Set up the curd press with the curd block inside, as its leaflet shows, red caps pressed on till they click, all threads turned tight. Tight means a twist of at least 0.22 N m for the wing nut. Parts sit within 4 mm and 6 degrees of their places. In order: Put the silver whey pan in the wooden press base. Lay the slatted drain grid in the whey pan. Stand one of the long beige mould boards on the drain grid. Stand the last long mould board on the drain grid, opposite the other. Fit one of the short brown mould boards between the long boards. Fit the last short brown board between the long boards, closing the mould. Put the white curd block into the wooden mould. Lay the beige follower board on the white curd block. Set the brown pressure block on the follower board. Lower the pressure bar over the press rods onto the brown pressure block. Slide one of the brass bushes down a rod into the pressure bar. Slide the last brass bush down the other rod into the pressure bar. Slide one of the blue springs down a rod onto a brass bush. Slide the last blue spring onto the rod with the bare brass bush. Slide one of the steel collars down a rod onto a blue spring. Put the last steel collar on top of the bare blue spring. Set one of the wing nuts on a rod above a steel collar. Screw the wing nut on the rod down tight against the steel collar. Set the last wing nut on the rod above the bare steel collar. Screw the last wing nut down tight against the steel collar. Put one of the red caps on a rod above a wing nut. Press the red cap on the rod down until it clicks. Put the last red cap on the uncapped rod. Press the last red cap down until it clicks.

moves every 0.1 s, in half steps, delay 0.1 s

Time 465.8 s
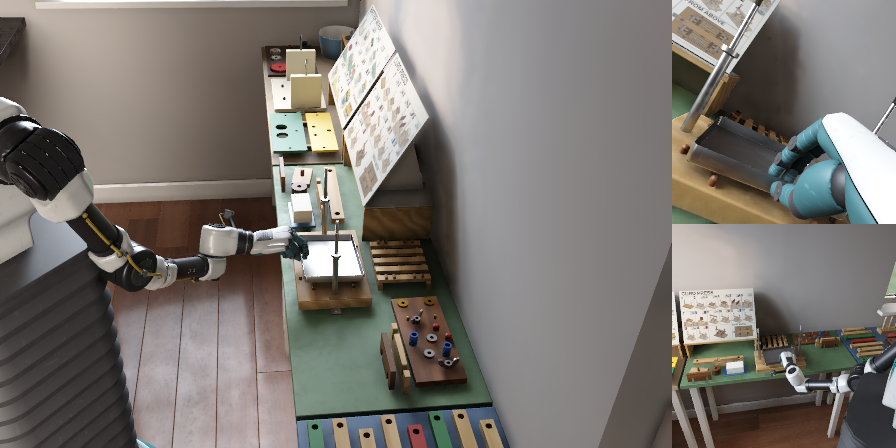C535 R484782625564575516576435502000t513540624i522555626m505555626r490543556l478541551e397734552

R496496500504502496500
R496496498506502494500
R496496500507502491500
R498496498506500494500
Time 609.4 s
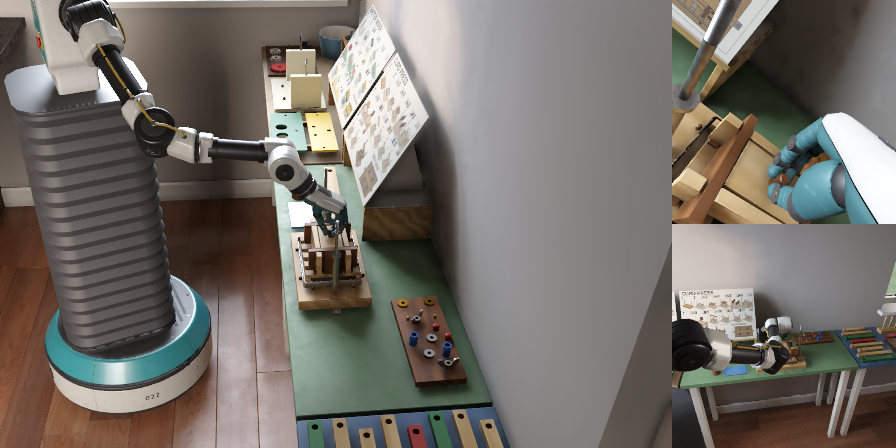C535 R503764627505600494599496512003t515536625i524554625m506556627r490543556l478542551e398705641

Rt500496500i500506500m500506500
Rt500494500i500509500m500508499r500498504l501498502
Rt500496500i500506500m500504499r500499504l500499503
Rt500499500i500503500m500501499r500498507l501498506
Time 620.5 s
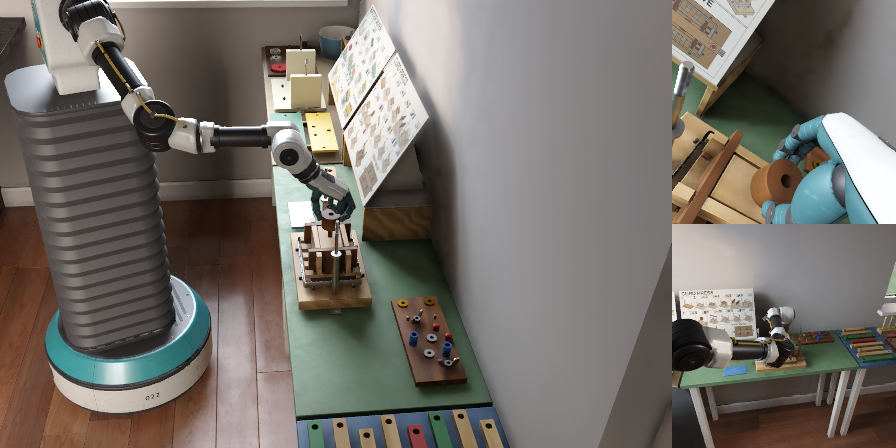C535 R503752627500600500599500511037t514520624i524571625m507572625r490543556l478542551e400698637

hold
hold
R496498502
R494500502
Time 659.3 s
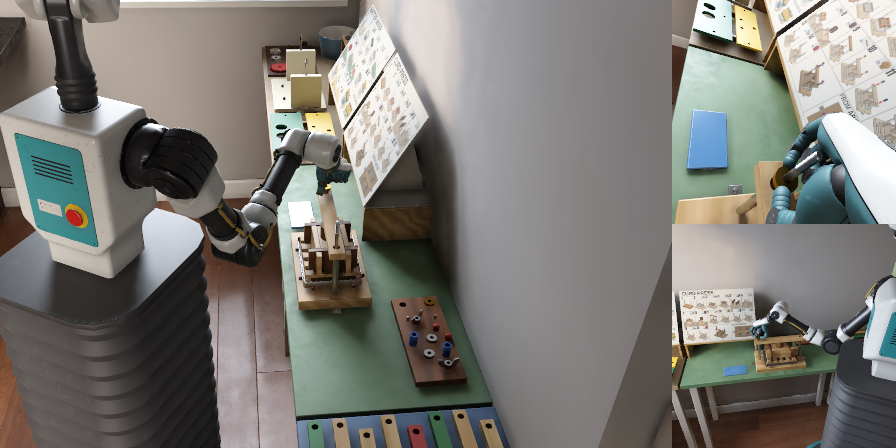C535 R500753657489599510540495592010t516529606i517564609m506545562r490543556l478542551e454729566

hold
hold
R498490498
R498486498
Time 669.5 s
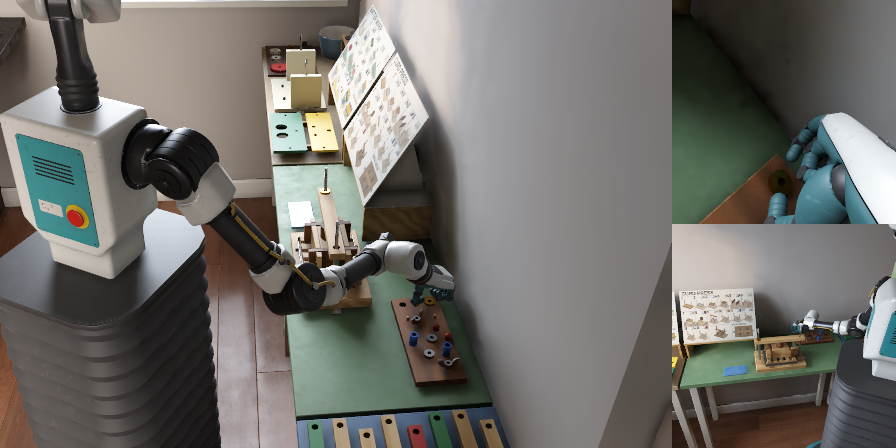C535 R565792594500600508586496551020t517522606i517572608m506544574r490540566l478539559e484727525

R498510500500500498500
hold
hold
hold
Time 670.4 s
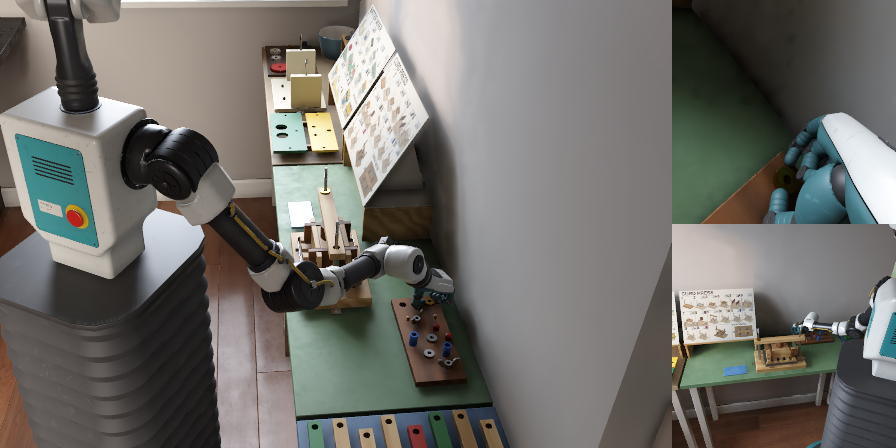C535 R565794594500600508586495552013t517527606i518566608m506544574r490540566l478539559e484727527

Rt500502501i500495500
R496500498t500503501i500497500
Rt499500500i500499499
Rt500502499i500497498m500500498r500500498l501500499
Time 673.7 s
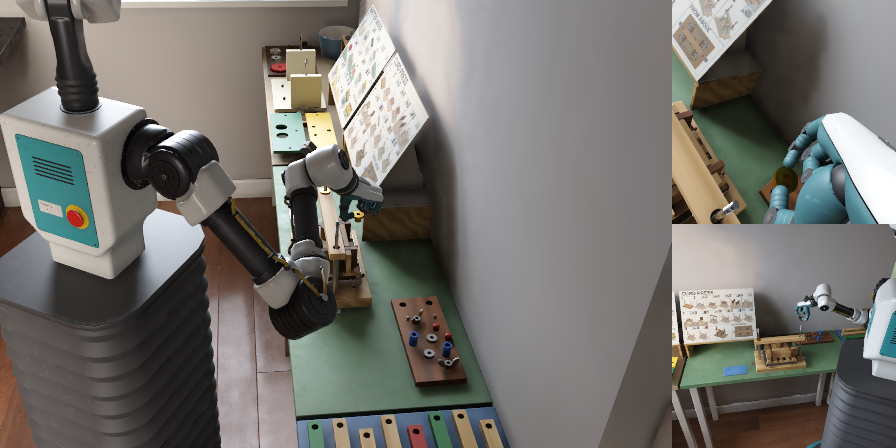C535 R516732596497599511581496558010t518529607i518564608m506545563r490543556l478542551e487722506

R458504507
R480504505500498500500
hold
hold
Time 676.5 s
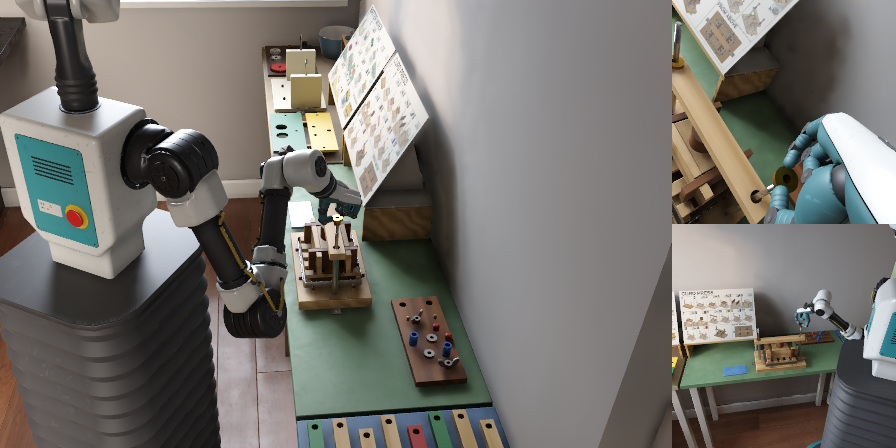C535 R506736598497600509581498559010t517529607i518564608m506545563r490543556l478542551e466736518

hold
hold
R498496500
hold
hold
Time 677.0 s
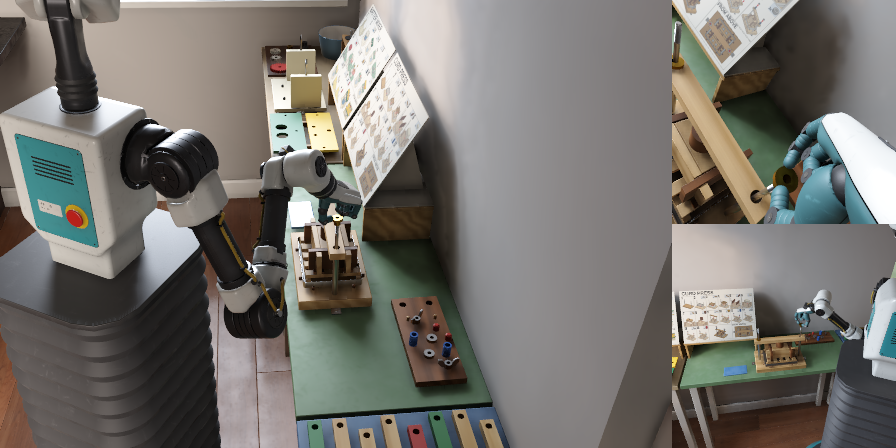C535 R506736598497600509581497559010t517529607i518564608m506545563r490543556l478542551e467736517

hold
R498518500502500502500
R498538500
R498554500504500504500
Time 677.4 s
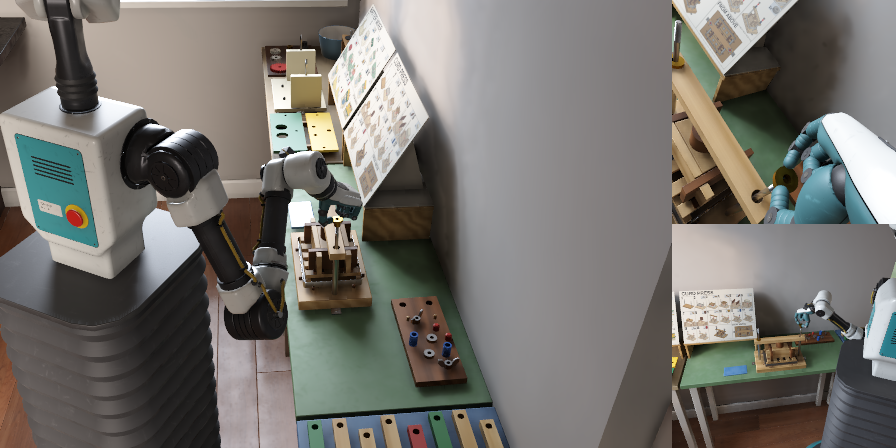C535 R506740597496599510581498559010t517529607i518564608m506545563r490543556l478542551e466736514

R498556500506500504500
R498552500506500504500
R498540500506500504500
R498522502
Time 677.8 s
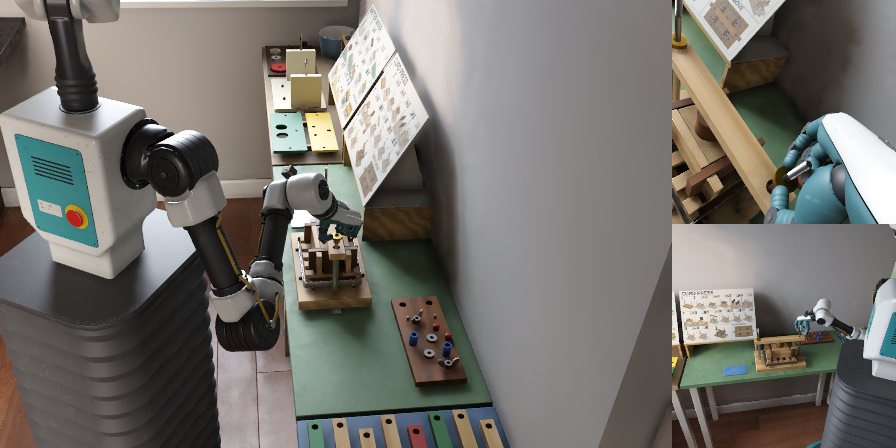C535 R506751598493599514581498559010t517529607i518564608m506545563r490543556l478542551e463735508

Ri501493498
hold
hold
hold
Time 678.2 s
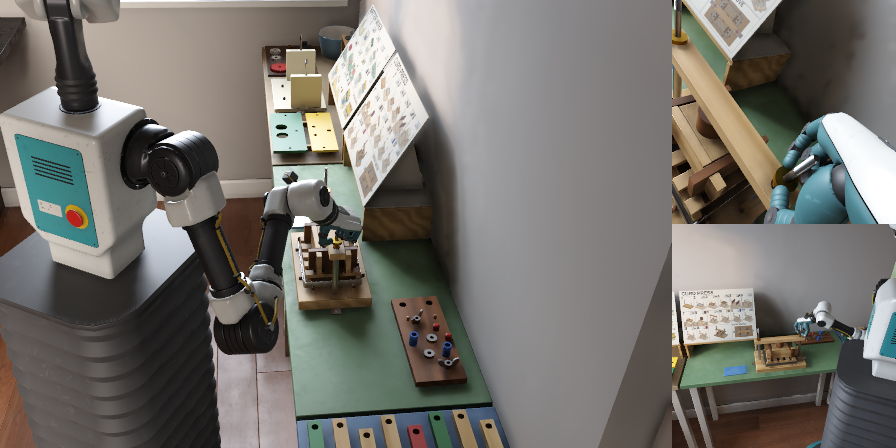C535 R506752598493599514581498559010t517529606i517564609m506545563r490543556l478542551e463735507

R498500502498500498500
R498502502496500498500
R498506502
R498506502
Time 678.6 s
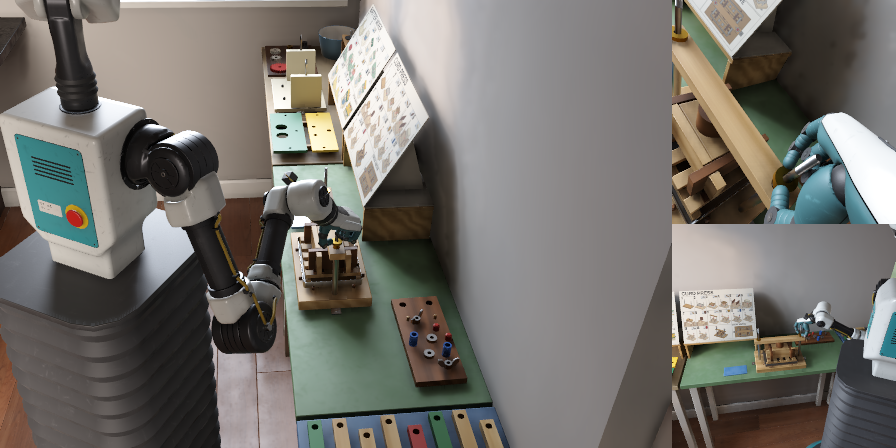C535 R506753598493599513581498559010t517529606i517564609m506545563r490543556l478542551e462736508

R498508502
R498506502
hold
hold
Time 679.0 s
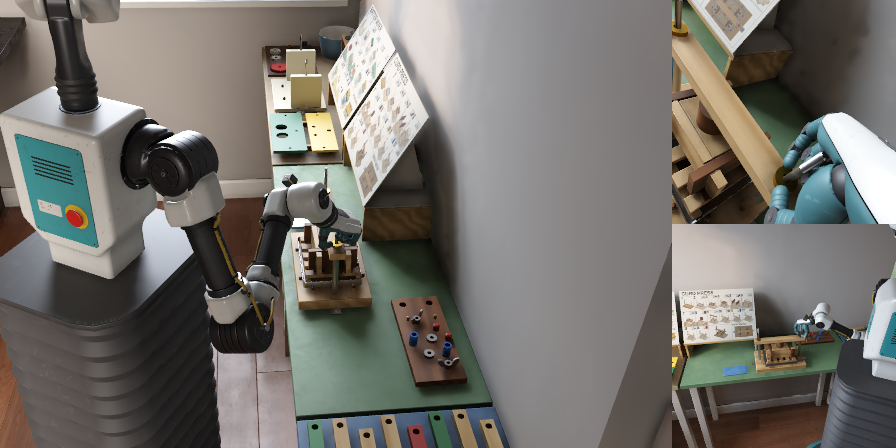C535 R506754598493599513581498559010t517529606i517564609m506545563r490543556l478542551e461736508

R498498502
hold
R498498502500500498500
R498500502502500498500
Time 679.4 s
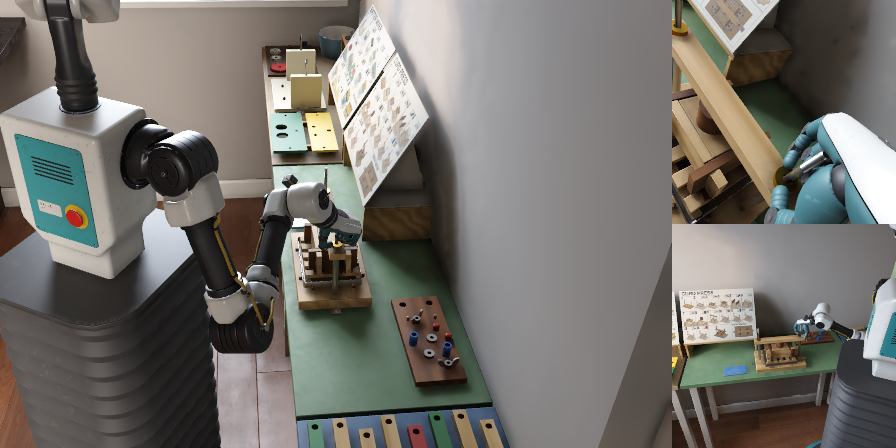C535 R506754598493599513581498559010t517529606i517564609m506545563r490543556l478542551e461736508

R498502500502500496500
R498502500504500496500
R496502502504498496500
R496502502504498496500
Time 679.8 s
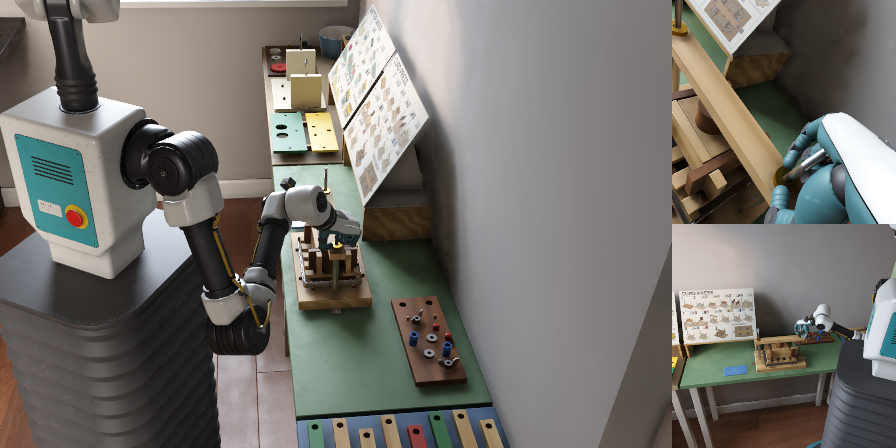C535 R506755598496599514581495559010t517529606i517564609m506545563r490543556l478542551e459737507

R496502502504500496500t499504498i501494497
Rt500501499i501498499
Rt500499500i500501500
Rt500496501i499503500
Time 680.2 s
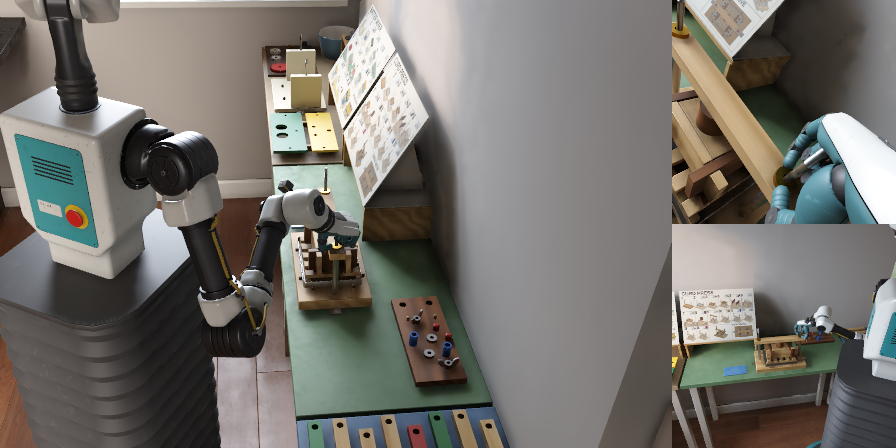C535 R506756598498599516580492559010t517529606i518564609m506545563r490543556l478542551e457737506

Rt500495500i499504500
hold
hold
hold
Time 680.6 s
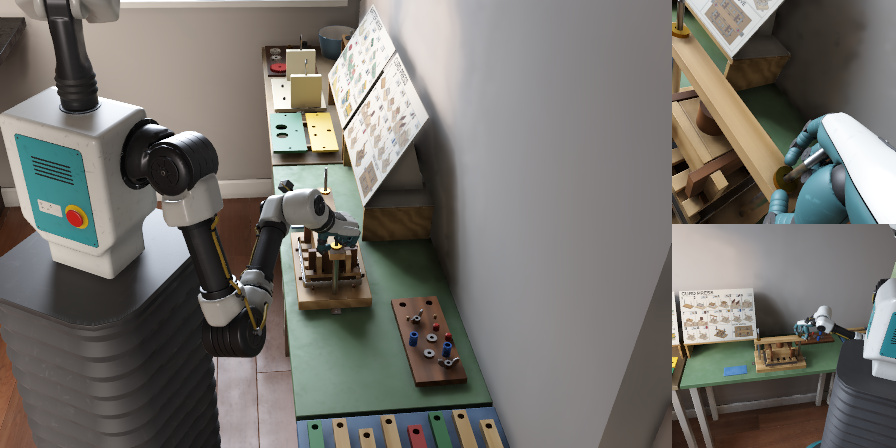C535 R506756598497599516580492559017t517525606i517568609m506545563r490543556l478542551e457737506

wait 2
R498480500t499499501
R498458500
R498432502t500501500i500501499m500500501r500499501l500500501
R498420502m500499505r500498504l501498503
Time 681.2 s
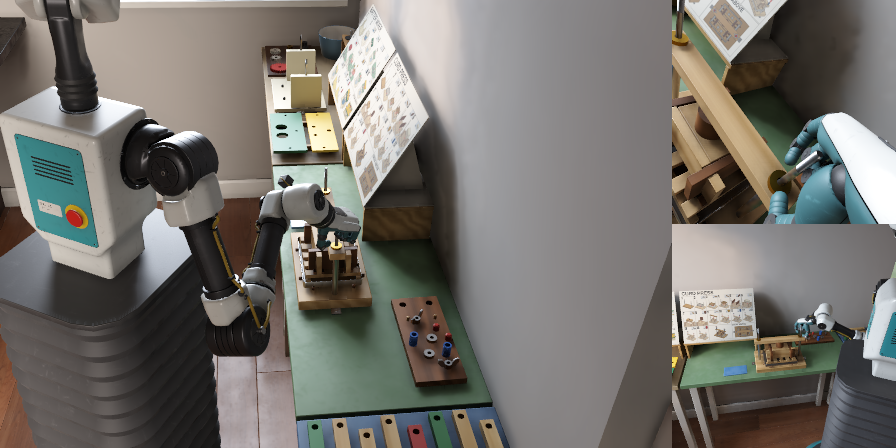C535 R506751597498599516580492559018t516524607i517568609m506545563r490543556l478542551e459736506

R498414504i500500499m500498507r500499503l501497504
R498418502m500499507r500498506l500499504
R498432502m500500506r500499504l500499502
R498454502m500501504r500500504l500500502
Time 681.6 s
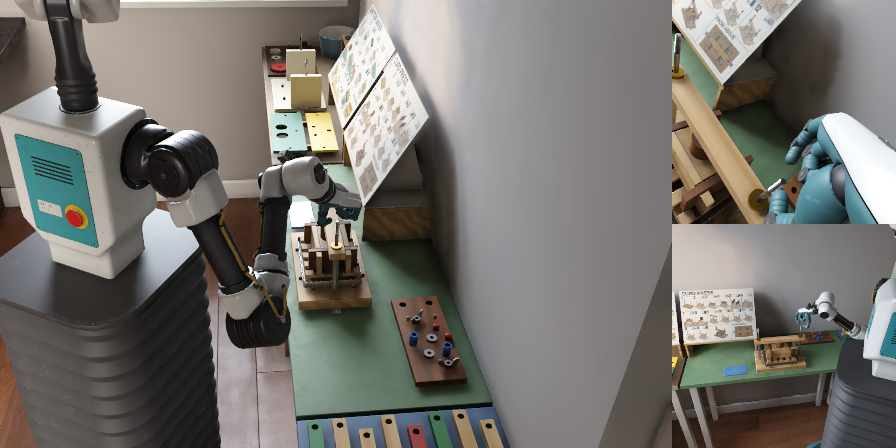C535 R506735598498599517580492559016t517525606i517569608m506543570r490541561l478540555e468734510

R498474504r500500503l500500502
Rl500500502
Rm500500501r500500502
Rr500500502l501500501
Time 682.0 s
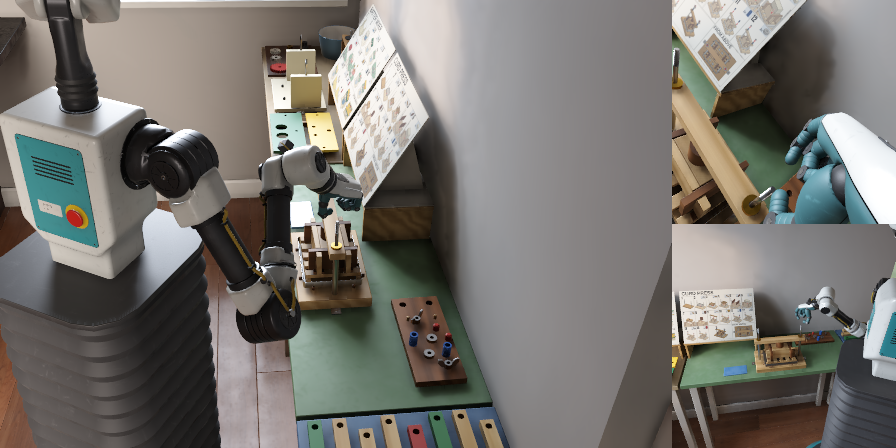C535 R506730598498599516580492559016t517526606i517569608m506544574r490541565l478540558e473732512

Rl501500501
Rt500500501i500501502m500500501
Rt501494509i500508511m499501512
Rt501481517i502522517m498514535
Rt501471516i502531513m499544547
Rt498470508i505527505m501558538l500499501
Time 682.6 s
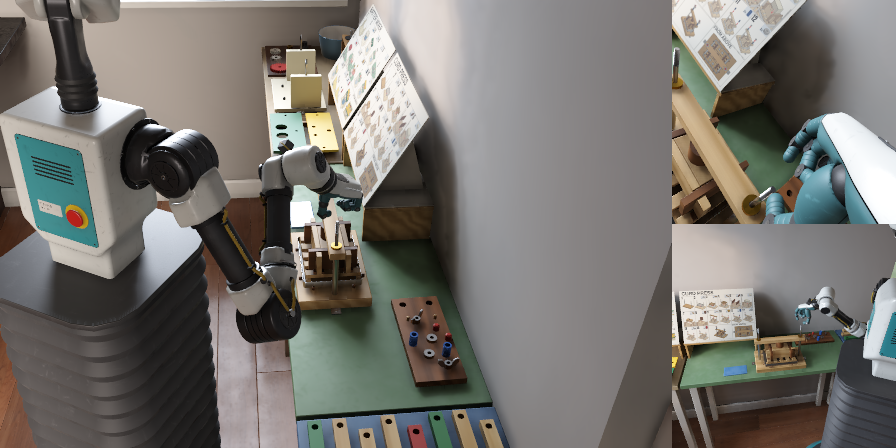C535 R506731598498599516580492559027t518519615i517578619m505544588r490541566l479540559e473732512

Rt499480501i506515500m502544516
Rt498491499m502526502
Rt499496499
Rm500506500
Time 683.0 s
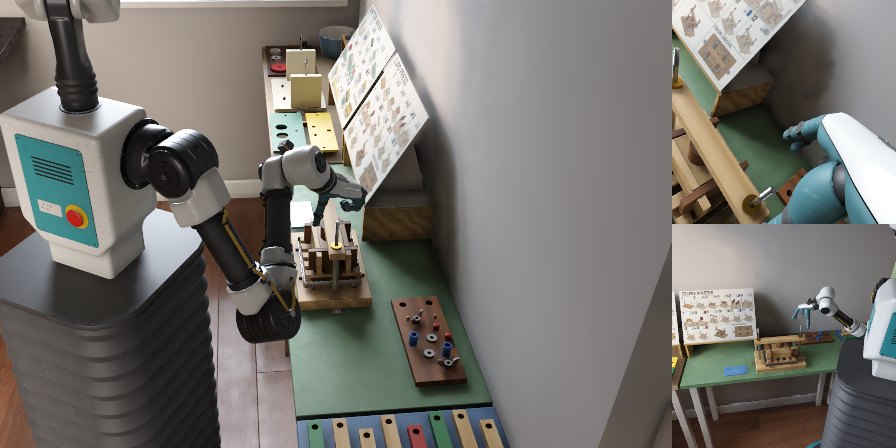C535 R506731598498599516580492559096t516489624i523605625m506600625r490541566l479539560e473732512

hold
R504500494498504500500t499512501i500488500m500488500
R519504481498510500500t499512501m500488500
R540516465496520500500t500514501i500489500m500489500
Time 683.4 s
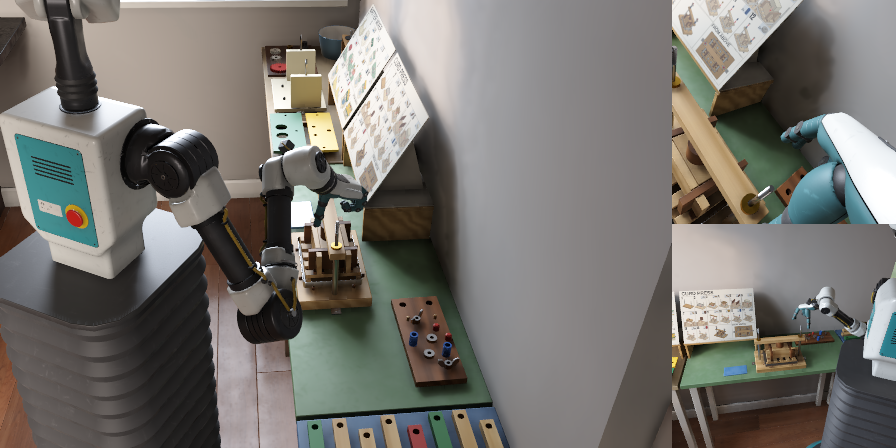C535 R507731597498599516581493558090t515494624i524597626m506600626r490541566l479539560e474732511

R557532450494528500500t500512500i500490500m500488500
R564548441494534500500t500512500i500488500m500488500
R564560441494536498500t500513500i500489500m500488500
R560570446494538500500t500511500i500489500m500488500
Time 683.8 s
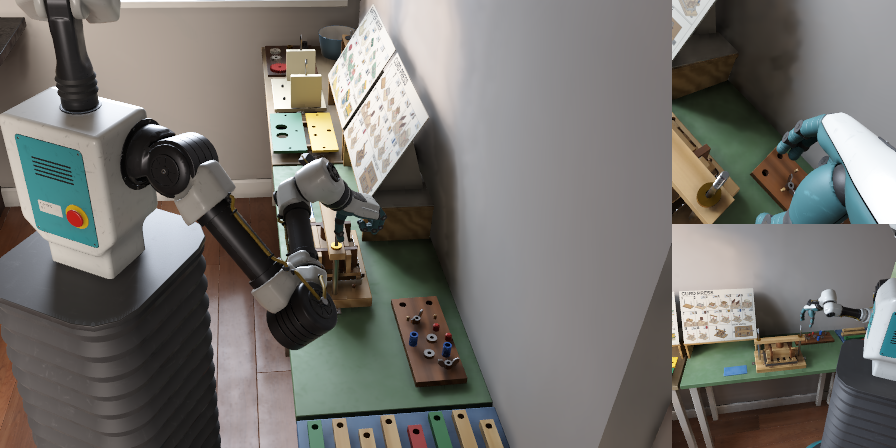C535 R519738586500599512591495541060t515509624i524583626m506585625r490541566l479539560e489715493

R558576448492540501500t500510500i500488500m500488500
R558578448492538501500t500509500i500490500m500488500
R558580448492538501500t500508500m500494500
R558580448492538503500t500503500m500496500
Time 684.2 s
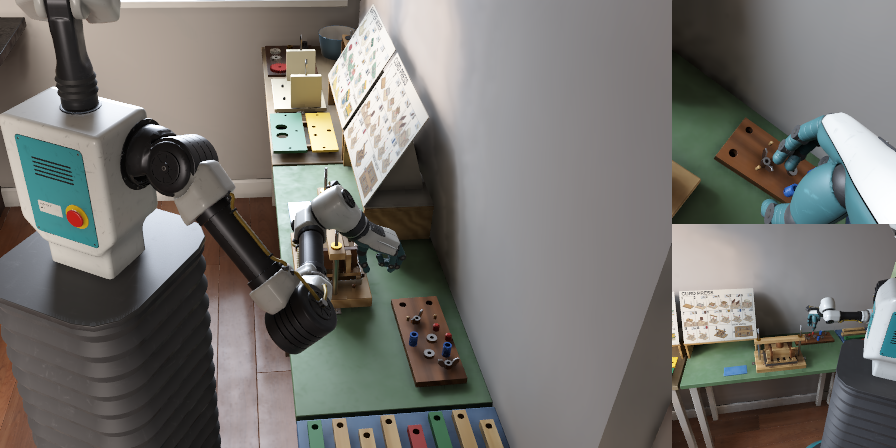C535 R531754575502600507599497516034t515521625i524570626m506571626r490541566l479539560e489712488

R558578448494538502500t500499500i500499500
R560574448494538502500t500503499i500497499m500496499r500500499l500500499
R558566448494536502500t500502500i500499500m500499500l501500500
R549554456494530502500
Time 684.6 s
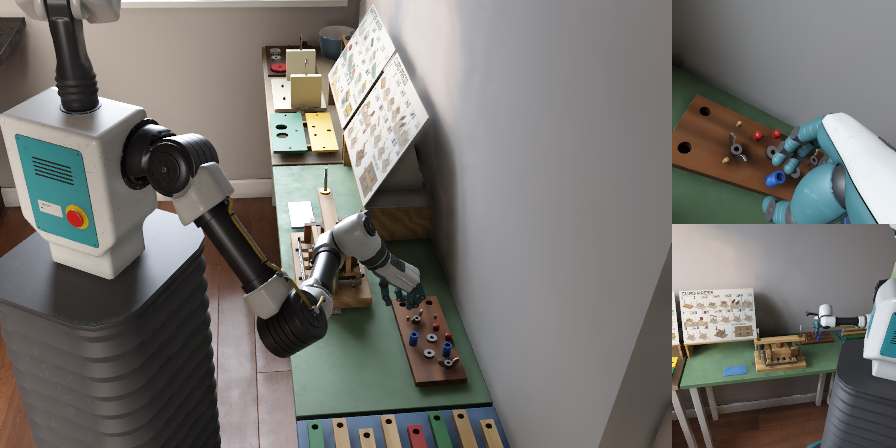C535 R544770564501600503599499490028t515524624i524567625m506567625r490541566l478539559e485717490

R538534467496522500500i500501500
R523518480498514500500m500501500
R509506491
hold
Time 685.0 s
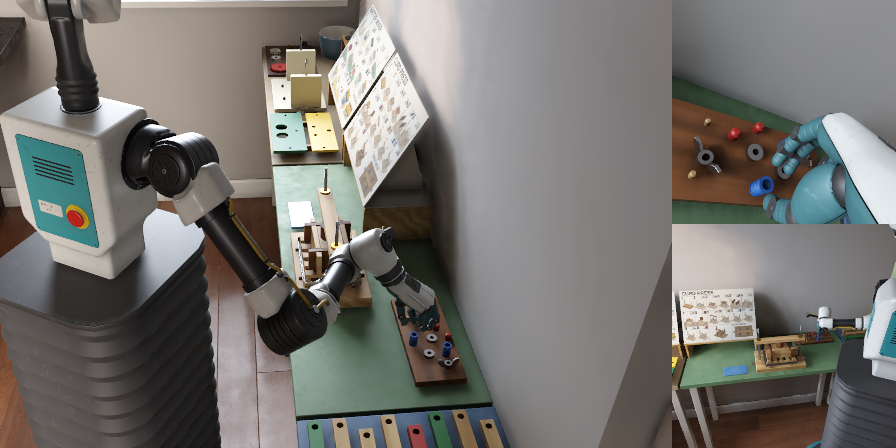C535 R551777558500600501597500476028t515525625i524568625m506568625r490541566l479539559e485719494

hold
hold
R498510502
R500522504
R500530504498500500500
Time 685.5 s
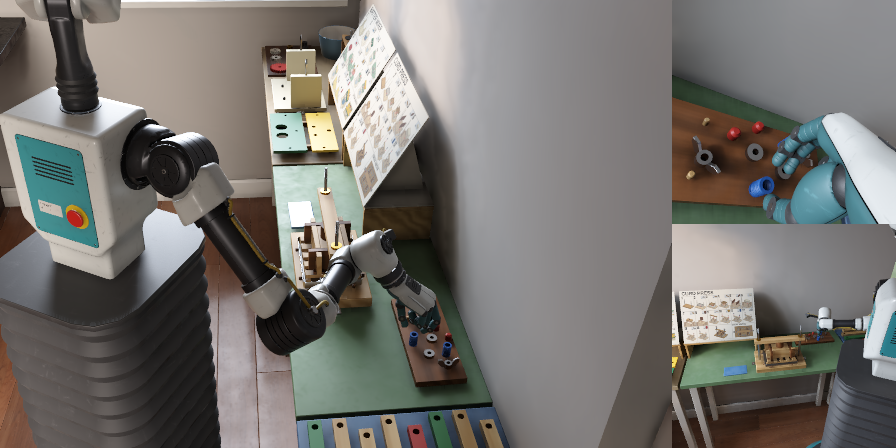C535 R551779558500600500597500476028t515525625i524568625m506568625r490541566l479539559e484719494

R500526504
R498524502
R498520502
R498512500
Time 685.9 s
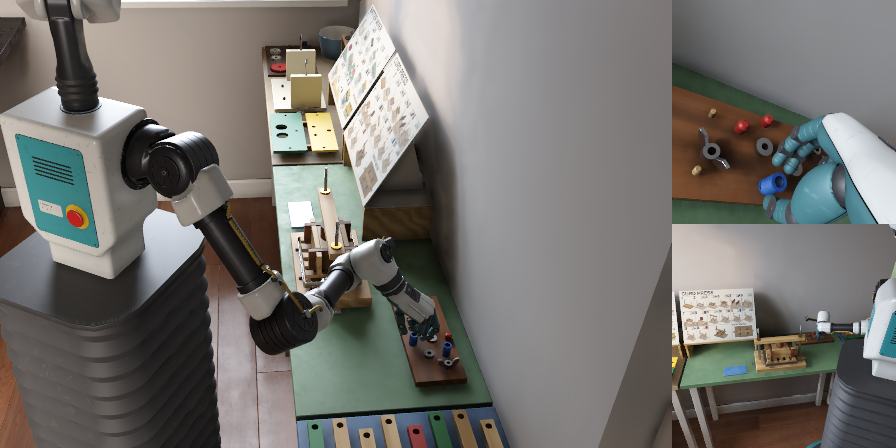C535 R551784558500600499597500476028t515525625i524568625m506568625r490541566l479539559e481723498

hold
hold
Rt500506500i500496500m500495500
hold
Rm500495500
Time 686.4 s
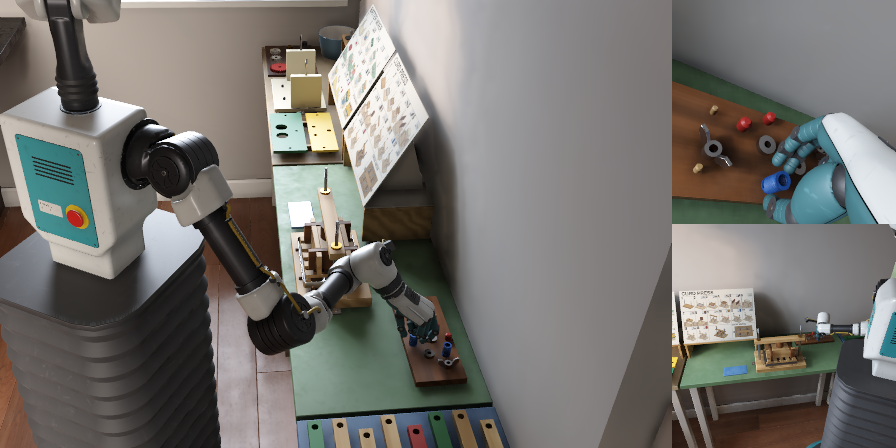C535 R551786558500600500597500476026t515526625i524567625m506567625r490541566l479539559e480724498

Rt500505500i500496500m500495500
Rt500505500i500496500m500495500
Rt500505500i500496500m500495500
Rt500500499i500496500m500500499
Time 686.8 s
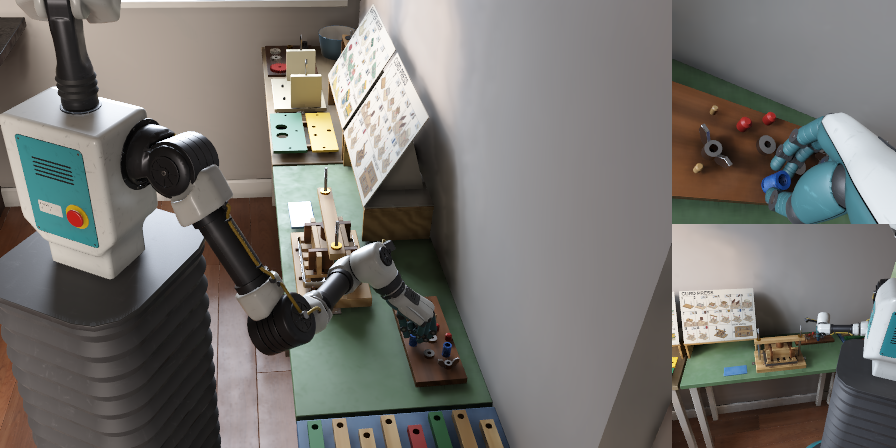C535 R551786558500600500597500476014t515532625i524562625m506561626r490541566l479539559e480724498

Ri500496500m500500499
Ri500496500
Rt500504500i500501500m500498500
Rt501509498i499500499m500496499r500500498l500501499
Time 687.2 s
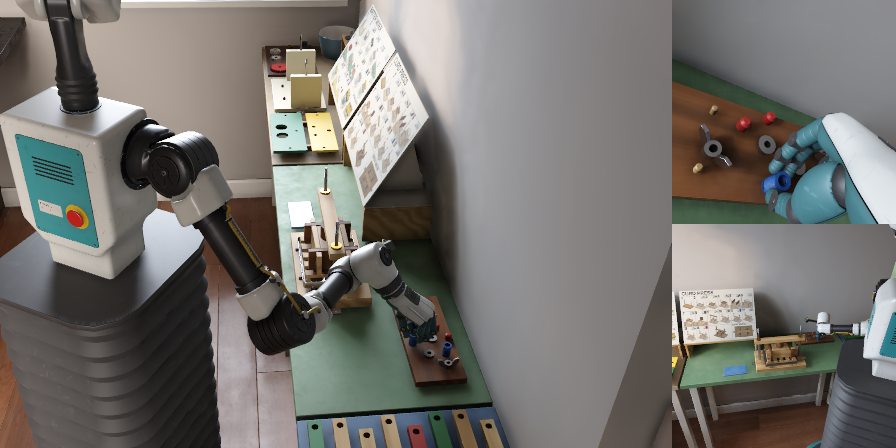C535 R551786558500600500597500476014t515531624i524558625m506561625r490541566l479539559e480724498

Rt500507499m500497499r500500497l500500498
Ri500498500l500500497
Ri500497499m499496498r500500497
Rt500506498m499495498r500500497l500500498
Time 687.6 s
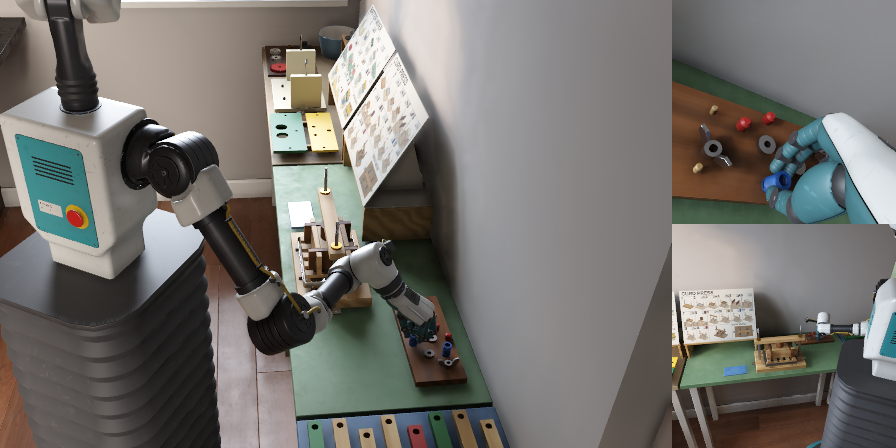C535 R551786558500600500597500476012t515533624i524559625m507561626r490540563l479539557e480724498

Rt500507498l500500498
Rt500508498r500500497l501501498
Rl501501498
Rr500501498l500501498
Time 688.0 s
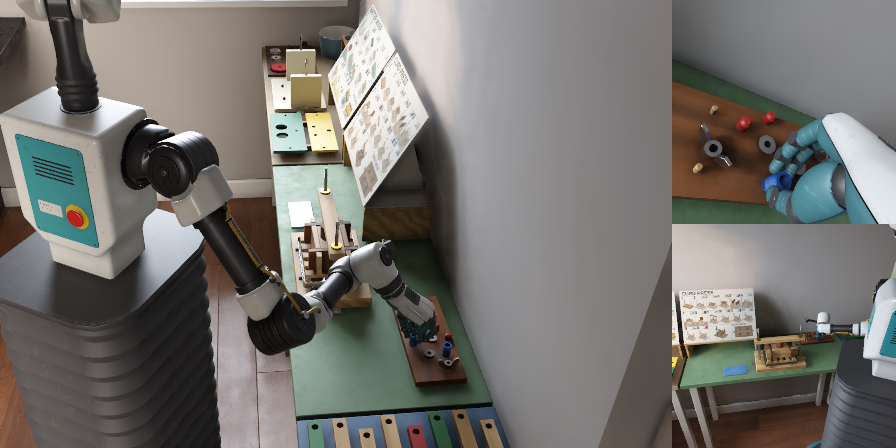C535 R551786558500600500597500476011t515534624i524558625m506561625r490540560l479540555e480724498

Ri499497500m500495498r500501498
R500496500l500501498
Ri499497499r499501498
Rt500508498
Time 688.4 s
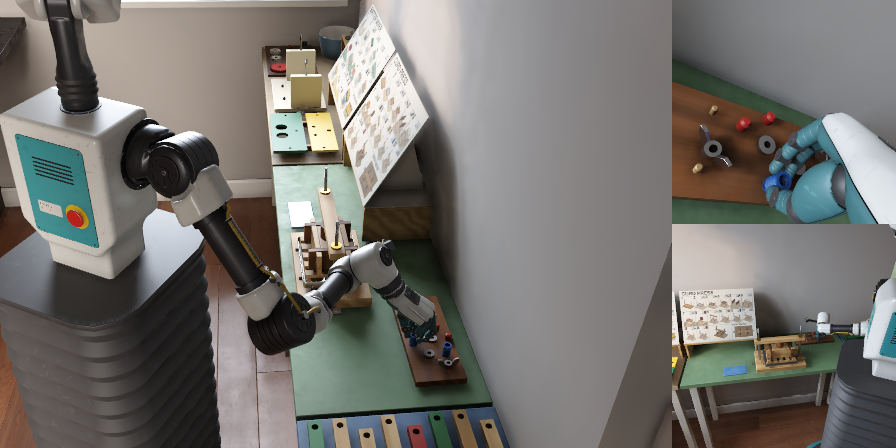C535 R551785558500600500597500476011t515534624i523558625m506561625r490541558l479541552e480724498

Rm500494498l500501499
Rt500509497r500501499
hold
R496486504r500501499
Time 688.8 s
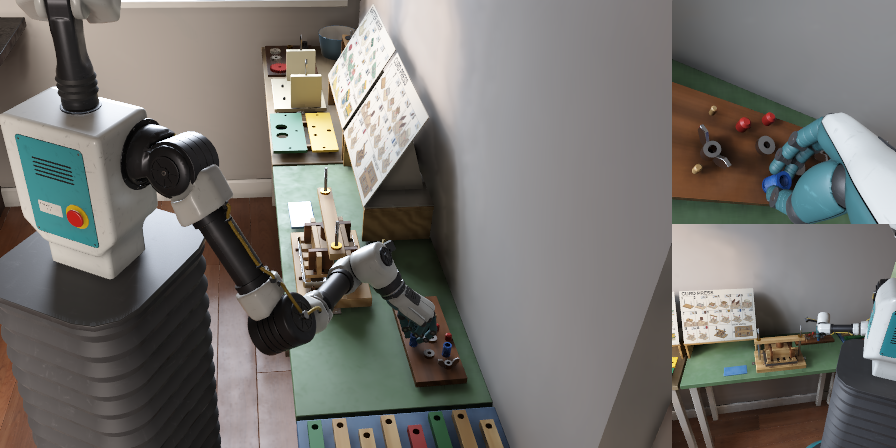C535 R551786558500600500597500476011t515534624i523558625m506561626r490542556l478542551e480724498

R495464510i500497499
R486442529m500494497
R472430554500498500500
R461424577
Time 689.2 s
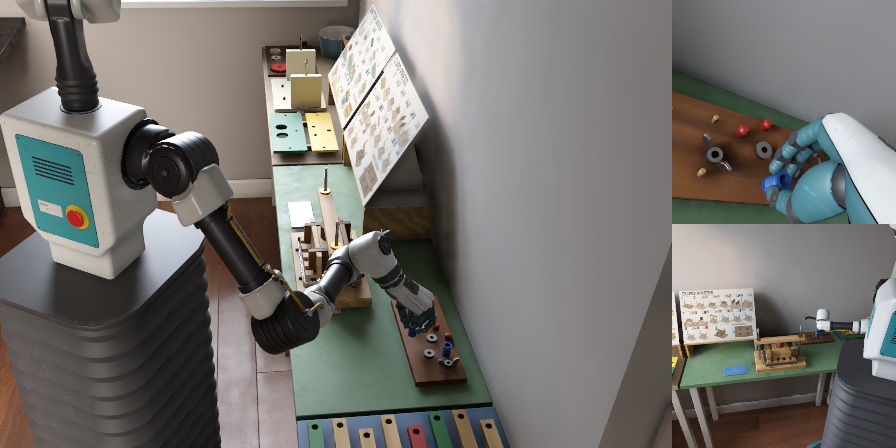C535 R550778561500600500597500476010t515534624i524558625m506561625r490543556l478542551e481723498

R456422585500498500500i499497499
R454424589500498498500
R452426592498496498500
R452430594
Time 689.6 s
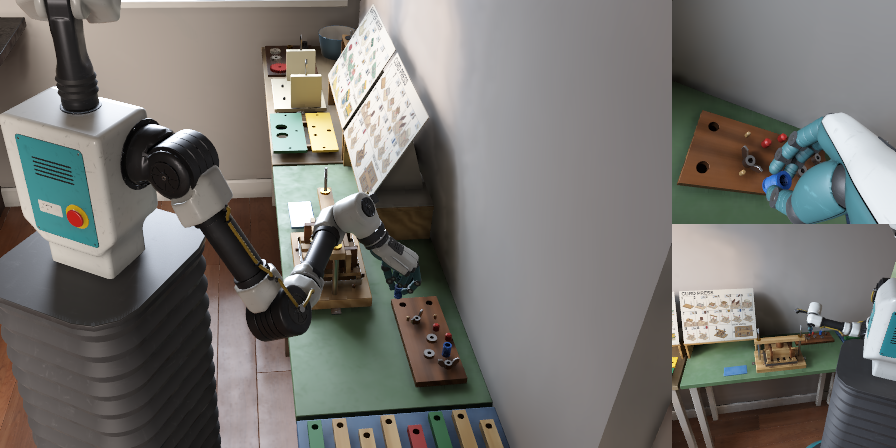C535 R541764578501600500598499478010t515534624i523558625m506561625r490543556l478542551e478729511

R452430594500498500500
R450434594500498500500
R450434594
R449436596500496500500
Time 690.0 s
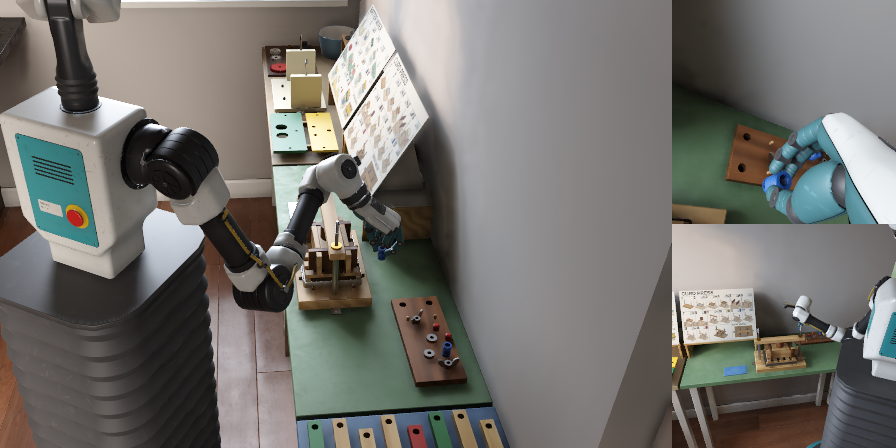C535 R530749599501600499598499480010t515534624i523558625m506561625r490543556l478542551e466734543

R449438596
R449442596
R449444598500498500500
R449446598
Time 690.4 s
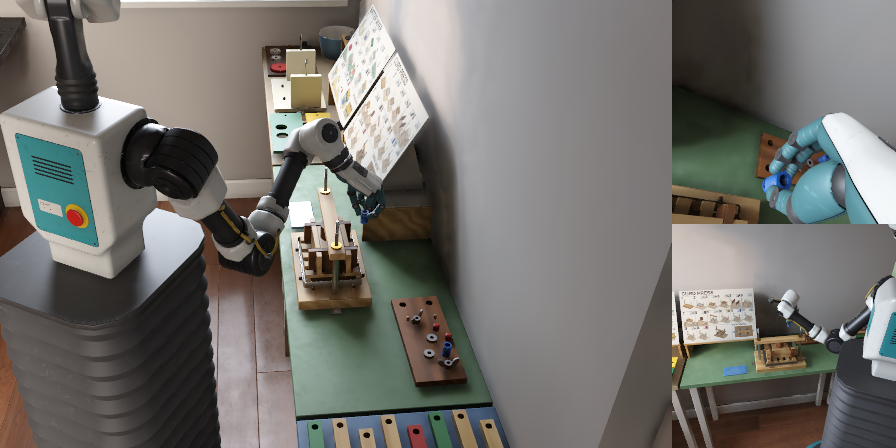C535 R522739616501600499598499481010t515534624i523558625m506561625r490543556l478542551e458731560

R447448598500496500500
R445452600
R445458602t499509497m500493497
R445468600502498498500
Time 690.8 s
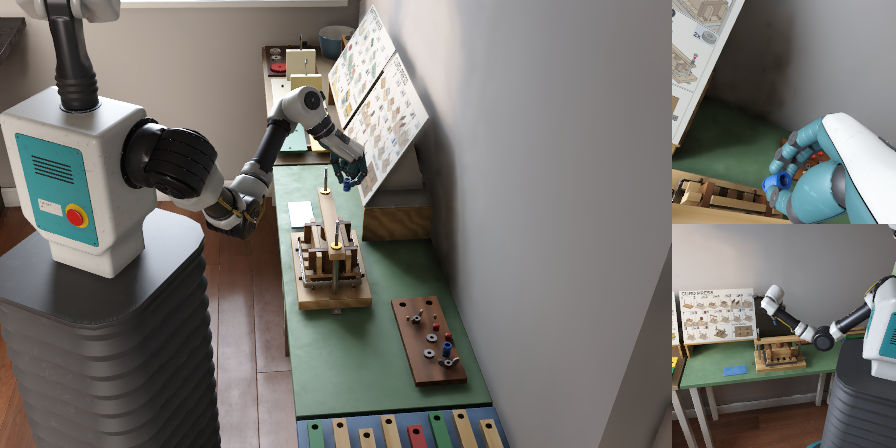C535 R511729636501600499599499483010t515534624i523558625m506561625r490543556l478542551e450721579

R447478598
R454490581
R466500561500498500500
R478504536
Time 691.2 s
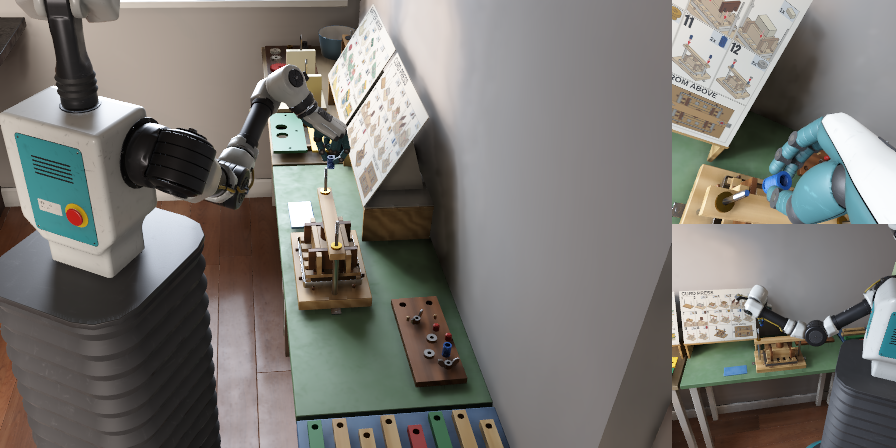C535 R502726654502600499599498484010t515534624i523558625m506561625r490543556l478542551e444709591

R489502515
hold
hold
hold
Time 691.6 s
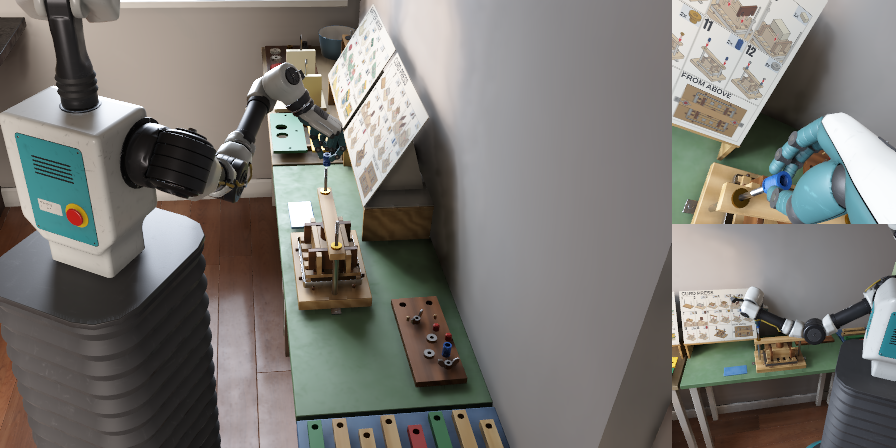C535 R500727657502600499599498485010t515534624i523558625m506561625r490543556l478542551e443706593

hold
hold
R496496496
hold
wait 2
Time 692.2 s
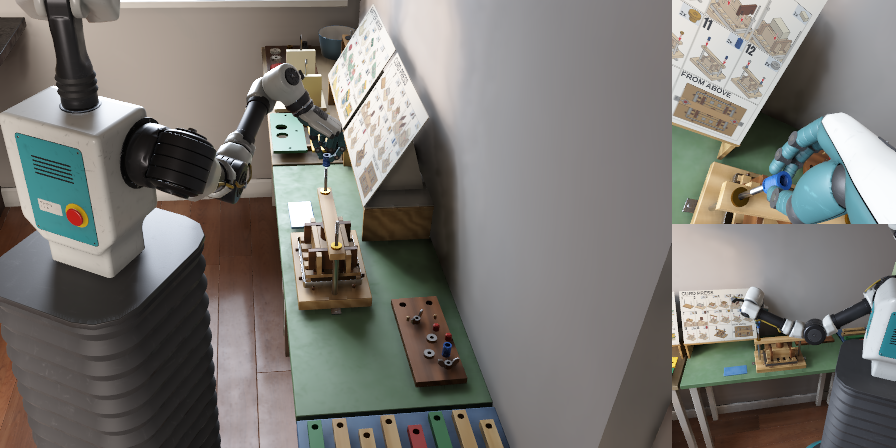C535 R500727657502600499599498485010t515534624i523558625m506561625r490543556l478542551e442707593

R496506500
R496516502
R496524500
R498526500
R498540498
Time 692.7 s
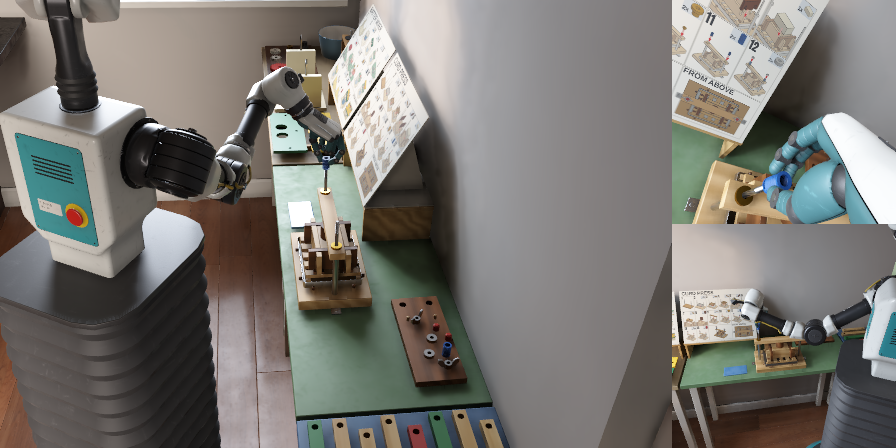C535 R500731657502600499599498485010t515534624i523558625m506561625r490543556l478542551e442708592

R498552498
R496556498
R496552498500500500500
R496538498
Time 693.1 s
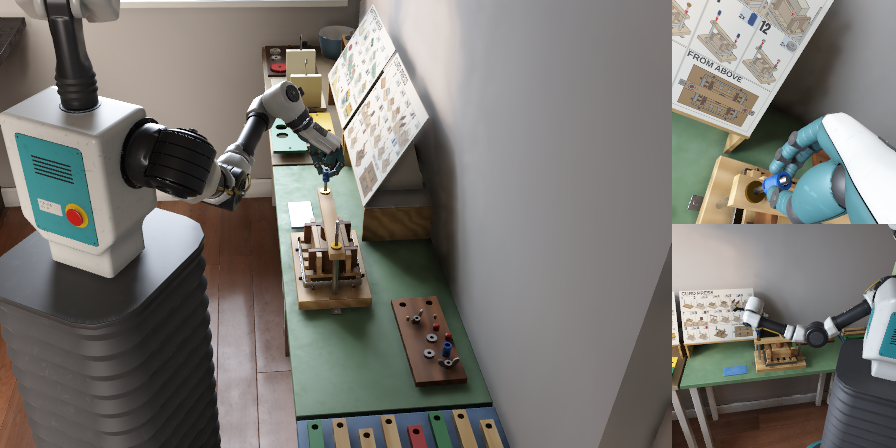C535 R500740657502600499599498485010t515534624i523558625m506561625r490543556l478542551e442710590

R498524500t500507499i500498500m500495498
R498508500t500502499i500499500m500498499
Rt500499500i500501500m500501500
Rt500497500i500504500m500503500
